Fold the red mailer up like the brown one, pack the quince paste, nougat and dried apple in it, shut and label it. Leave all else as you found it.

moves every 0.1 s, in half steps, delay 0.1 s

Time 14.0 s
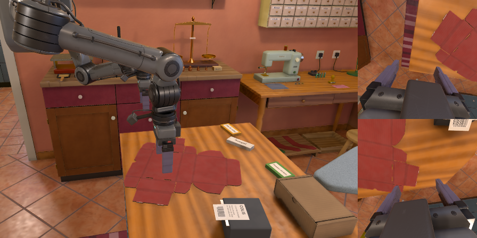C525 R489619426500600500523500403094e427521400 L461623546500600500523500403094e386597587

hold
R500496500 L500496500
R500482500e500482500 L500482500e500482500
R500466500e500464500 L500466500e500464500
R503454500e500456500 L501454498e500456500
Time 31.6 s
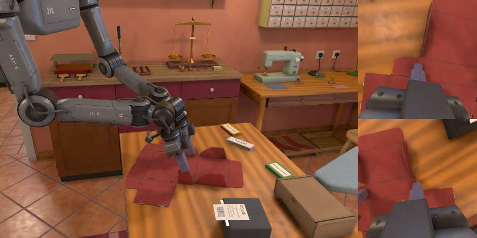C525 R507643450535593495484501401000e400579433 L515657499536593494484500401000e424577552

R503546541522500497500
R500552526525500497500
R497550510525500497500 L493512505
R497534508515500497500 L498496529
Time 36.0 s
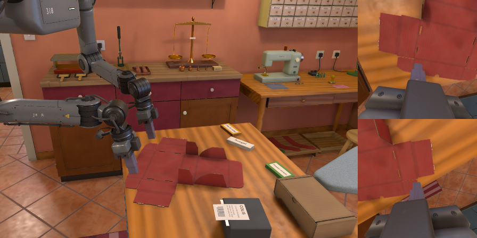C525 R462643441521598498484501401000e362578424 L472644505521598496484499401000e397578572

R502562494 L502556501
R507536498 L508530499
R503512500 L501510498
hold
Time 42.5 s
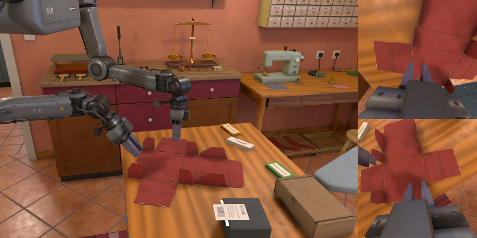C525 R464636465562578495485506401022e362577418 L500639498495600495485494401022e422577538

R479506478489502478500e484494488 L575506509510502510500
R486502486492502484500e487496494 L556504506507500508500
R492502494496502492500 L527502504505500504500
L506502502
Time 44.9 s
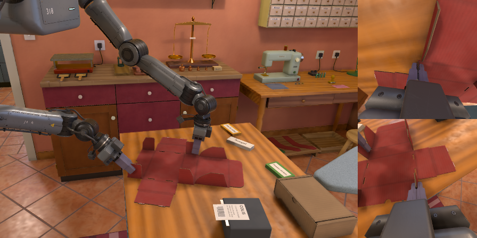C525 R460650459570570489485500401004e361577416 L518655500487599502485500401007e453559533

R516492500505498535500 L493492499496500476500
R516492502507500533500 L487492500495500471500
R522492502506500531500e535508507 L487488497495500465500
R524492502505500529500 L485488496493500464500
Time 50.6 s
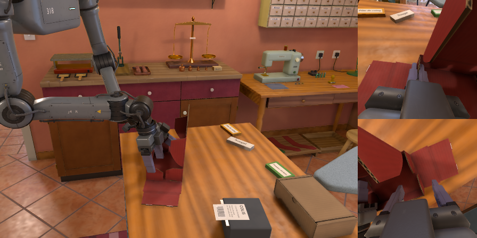C525 R480640456521598501468508406082e383581433 L503652503581558494493499400006e412578567

R505442517508536496500
R511442519508536496500
R514440521511536496500
R513442523511534496500
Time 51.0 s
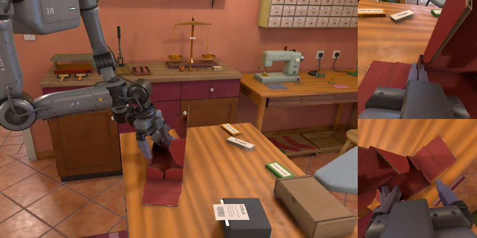C525 R482627460525597502443516419093e386580428 L503652503581558494493499400006e412578567

R514442521510534497500
R515440520510536497500
R517440521509536495500
R517442521509536495500
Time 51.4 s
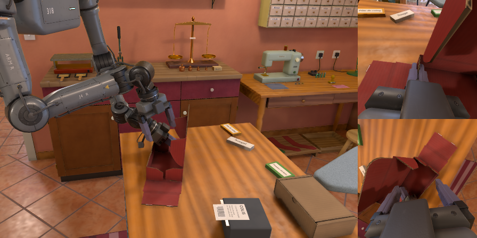C525 R485613465529596502424524440093e396579422 L503652503581558494493499400006e412578567

R522448517511534496500
R528452512511534496500
R537456509510536497500
R546462503510536497500
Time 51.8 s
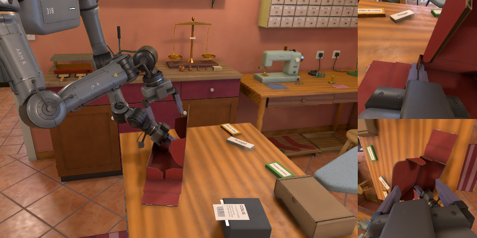C525 R491601469533595501412531465093e410575416 L503652503581558494493499400006e412578567

R551470500511534496500
R554478497509536495500
R555492495509536495500
R552508496509534495471
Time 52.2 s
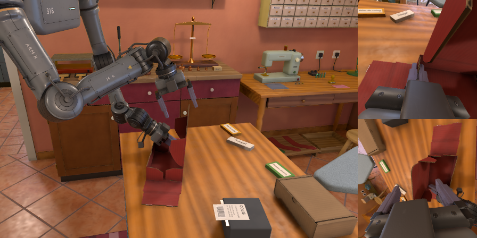C525 R503595469536593499407536493093e421570419 L503652503581558494493499400006e412578567

R530532498507522498500
R507550498501508498460
R496558499498500499460
R498554499500498500460
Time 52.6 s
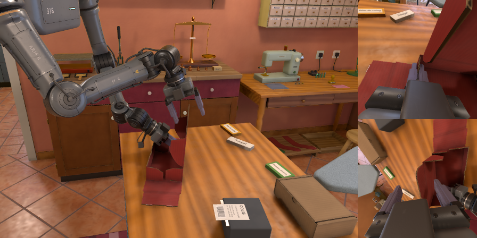C525 R509603468537593497407537507078e420572428 L503652503581558494493499400006e412578567

R506532499500500500461
R512508497498500499469
R525502497499500494500
R535512497500500490500
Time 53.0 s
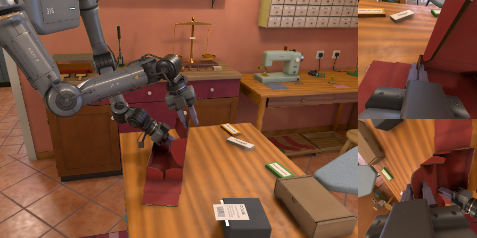C525 R512608468538593497408538507025e416574436 L503652503581558494493499400006e412578567

R527514498500500490497
Re491504495
Re494504472
R496508499500500500495e496504473
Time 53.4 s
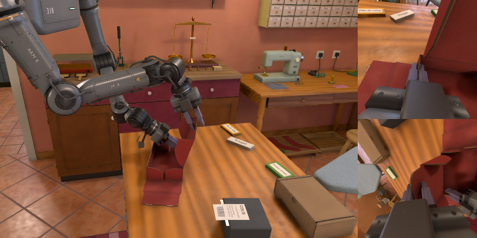C525 R517609468542591497410542507024e414574440 L503652503581558494493499400006e412578567

R514518498499500494500e495504491
R538534497498500486494e493502515
R548552497498500483500
R548562495498500480495
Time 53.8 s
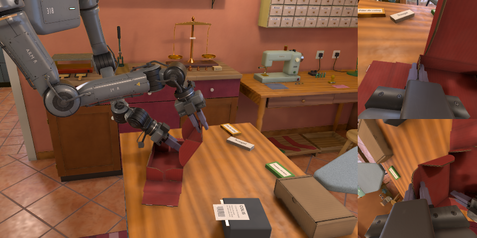C525 R523613467548587497413548506016e414574438 L503652503581558494493499400006e412578567

R539570496498500480500
R534572496499500482500
R524574499498500483500e507498498
R514568498498500486500e509498482
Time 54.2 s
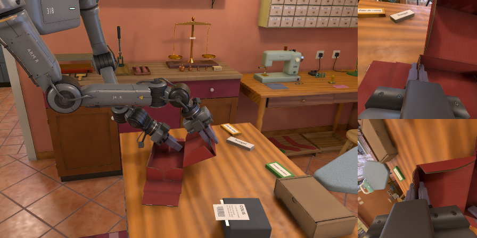C525 R533627467560580496420560506012e414573444 L503652503581558494493499400006e412578567

R504540498499500492500
hold
hold
R497502500 L497500500500500500500
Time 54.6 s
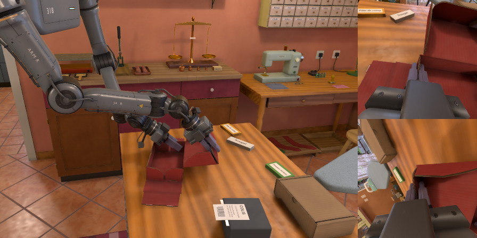C525 R534633466565576495424565505012e415573442 L503652503581558494493499400006e412578566

hold
L500502500
hold
hold
R500506497500500500540 L500510500
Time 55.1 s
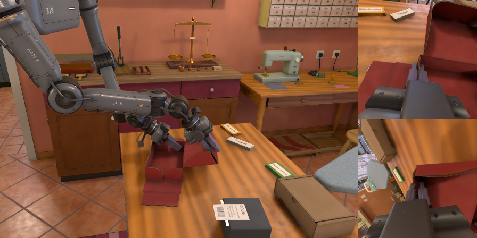C525 R534633467564576495424565505012e415573442 L502652503580560494493500400006e412578567

R500508497500500500540 L500516503499502494500
R500496497501500506540
R500480497500500513540 L500518503501500496500
R500466497501500518540
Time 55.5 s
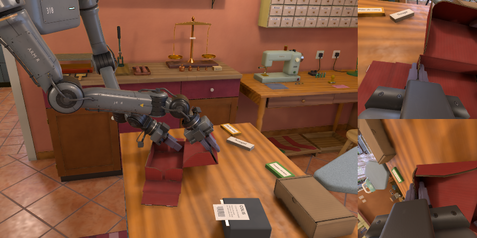C525 R534633466562578496422562505018e416573442 L502652503580559494493499400006e412578567

R497458498501500524540
R496438499502502527540
R497416500503500525528
R510404500502500517500
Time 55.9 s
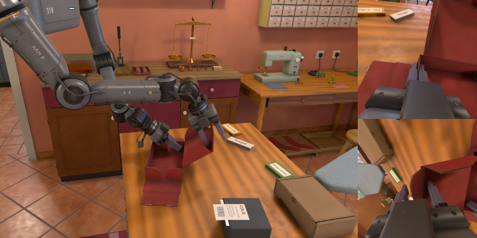C525 R534621466547588497412547506056e421570443 L502652503581559494493499400006e412578567

R520410498
R522434495
hold
hold
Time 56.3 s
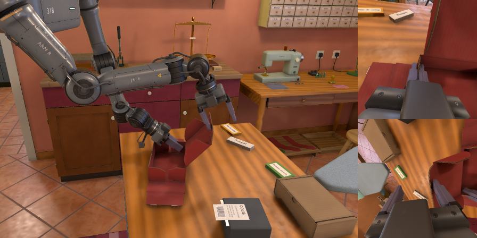C525 R537605466542591497410542507080e428566442 L503652503581559493493499400006e412578566

R499502502
R496500499498498499480
R481496482494488495500
R466494463489478491500
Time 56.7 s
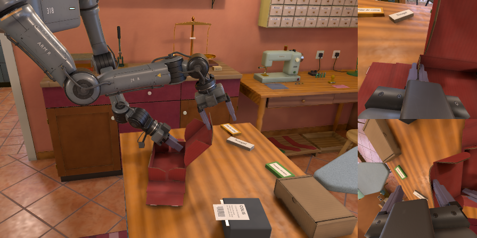C525 R536605465543590497410543504080e428566442 L503652503581559493493499400006e412578566

R456492452486472492500
R455490451485470490500
R455492451486468489500
R456498452485468490460e433524465
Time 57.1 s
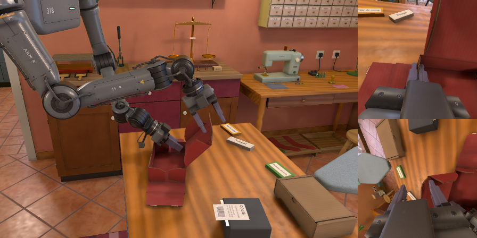C525 R527603455551586497415549480060e417573432 L503652503581558493493499400006e412578566

R461506453485470490460e436520472
R462514452485470490460e433518485
R462522454486468489468e431516496
R465528454486468489500e435512502
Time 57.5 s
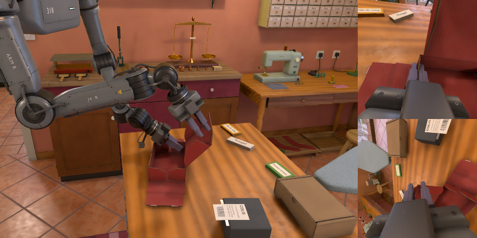C525 R519604444558582501428552454020e402578426 L503652503581558493493499400006e412578566

R467534455485470490500e442510502
R468538457485470490500e447506499
R468542457486468489500e453502488
R469544455486468489500e459500478
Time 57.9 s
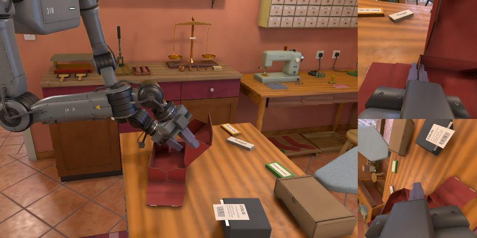C525 R512611434564577506446550433000e389580426 L503652503581558493493499400006e412578566

R468544457485470490500
R468544457485470490500
R468542457486468489500
R470544458486468489500
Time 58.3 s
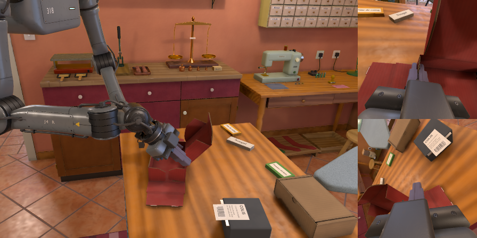C525 R505621424567573513468545416000e380580419 L503652503581559493493499400006e412578566

R470544461486470489500 L493518509495500496500
R470550463486470489500 L491518511488500498500
R476562473491476493500 L491518511484500498500
R481576482498484496500 L491518511484500498500
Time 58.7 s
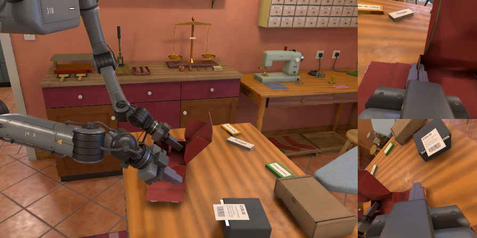C525 R500631416570568522493537407000e375577409 L503652503581558489493492401006e412578568

R488584493505492497500 L493518509487500497500
R493584505508498499500 L491518508491498498500
R497568536
R497544559
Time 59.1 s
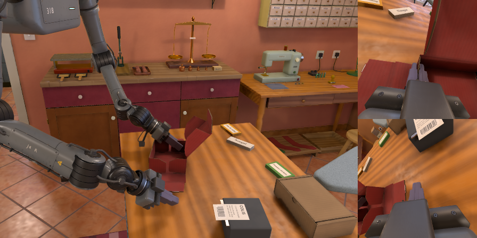C525 R498647415570566528499540408000e379577407 L503652504581557484493482402006e411578572

R495516547 L492518504512500497500
R497490526 L492518501524500496500
R498462529 L491518498525498497500
R496444543500500500540 L493516499520498498500
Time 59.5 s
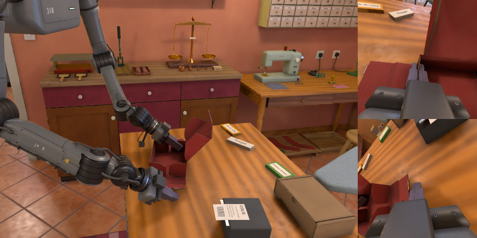C525 R498651425569567528498540409000e379578412 L503652504581558489492492401006e411578570

R497442546493500499540 L492516501512498497500
R500446548484500500540
R500458548476500501540
R500468548472500500540
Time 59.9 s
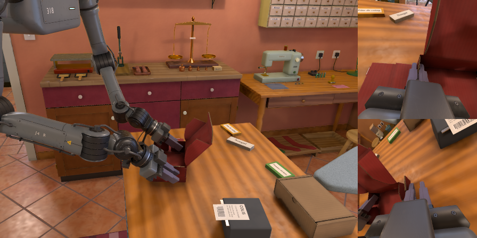C525 R498638435569569522498533405022e374579416 L503652503581558493492499400006e412578567

R498480554470500499537
R498492557469500501500
R498512554470502502500
R497528552474500500500
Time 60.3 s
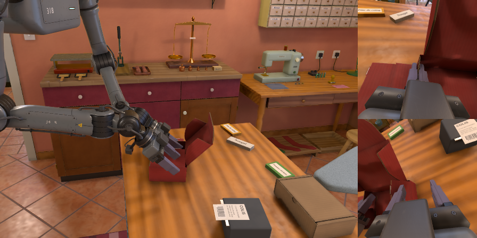C525 R499635447569572506498510400065e373579421 L503652503581558493493498400006e412578567

R497538536484498500500 L492516501504500498500
R497546513494500501476 L493516502
R496546502 L496510499500500503500
R496544502500500500464 L500504497499500504500
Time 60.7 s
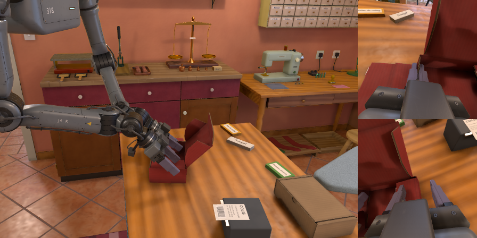C525 R499643453569572498497500400066e378580425 L503652503581559494493499400006e412578566

R496542499 L501504496
R496542492 L500504497499500502500
R498536493
R498530496499500502470
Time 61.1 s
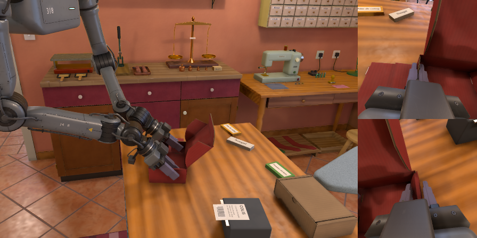C525 R499650453569572499498500400030e380580427 L504652503579560494493499400006e412578566

hold
R494516488
R493514492
R495512493
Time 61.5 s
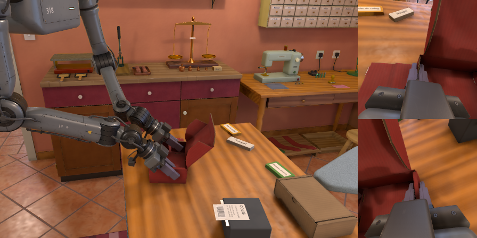C525 R499651453570571502499504400015e380580426 L504652503579561494493499400006e412578566

R495508493
hold
R497508495
hold
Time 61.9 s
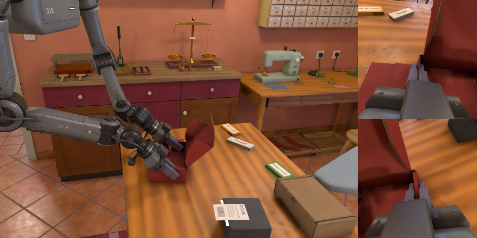C525 R499651453570571502498504400014e380580426 L504652503579561494493499400006e412578566

hold
R497514495491500505512
R497518495
R497520495
R497522495492502507493
R497520495492502507493
R501508496492502504478
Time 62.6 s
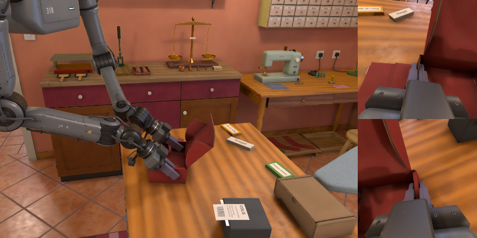C525 R498652453570572501498503400021e380580427 L504652503579561494493499400006e412578566

R501494496
R498494496497500500500
R500494500
R500494500
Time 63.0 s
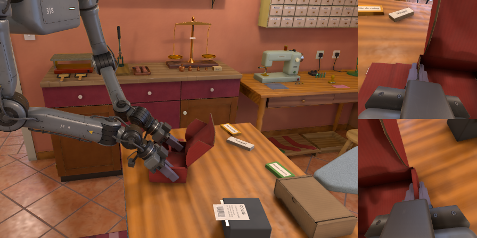C525 R498653453569573499498500400013e381580427 L504652503579561493493498400006e412578566

R502494501
hold
hold
R500498500
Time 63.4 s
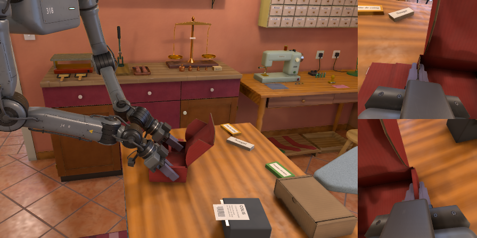C525 R498652452569573498498499400013e381580427 L504652503579560493493497400006e412578567

R500500500503502500508
R500508500
R500516500
R500520500
R499520502500502500508
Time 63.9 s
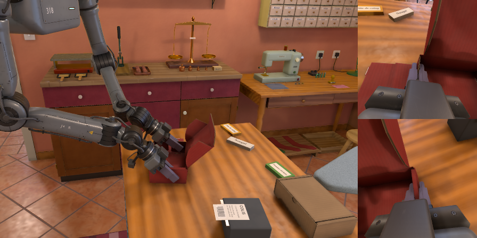C525 R499653452569572499499500400013e381580427 L504652502579561494493499400006e412578566

R497524500
R497528500500502500508
R497528500
R497526500500502503508
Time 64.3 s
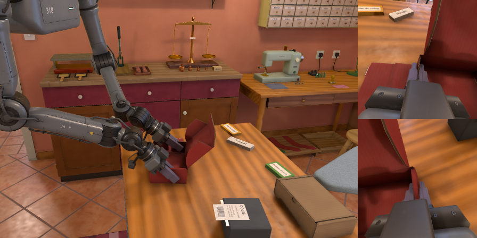C525 R499654452569572499499500400014e382580427 L504652502579561494493499400006e412578566

R496518499
R497510500
R497508500
hold
hold
L499500502
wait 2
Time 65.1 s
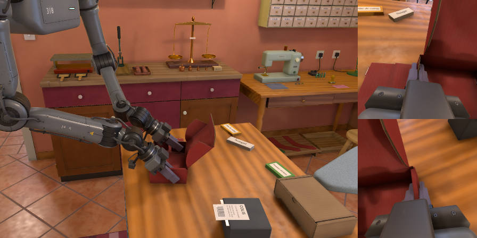C525 R499654452569573499499500400014e382580427 L504652502579561494493499400006e412578566

hold
L499500502500500500516
hold
hold
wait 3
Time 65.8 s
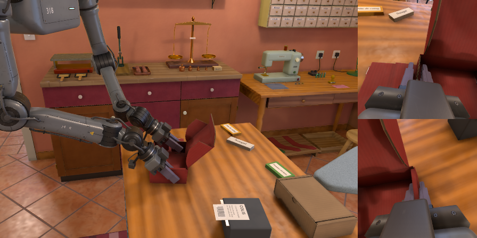C525 R499654453569573499498500400014e382580427 L504652503579561494493499400022e412578566

L497488498500500500512
L489458491
L485432490497500500466
L485422503496500502500
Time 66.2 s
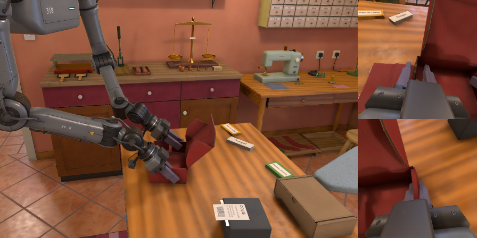C525 R499654453569573499498500400014e382580428 L502646501579561493493498400034e411578568

L486432527492500504500
L493464561485498506500e485478583
L500492587481498508500e485466598
L502502597480498509500e481458600
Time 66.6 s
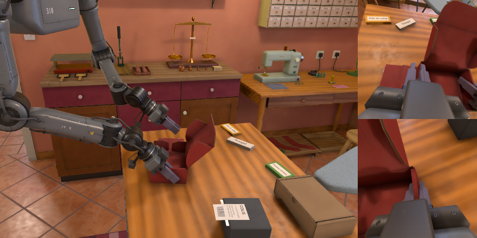C525 R499654452569573499498501400014e382580428 L500634510577563489494489401006e408575581

L499502581483498509500
L499500543491500505500
hold
hold
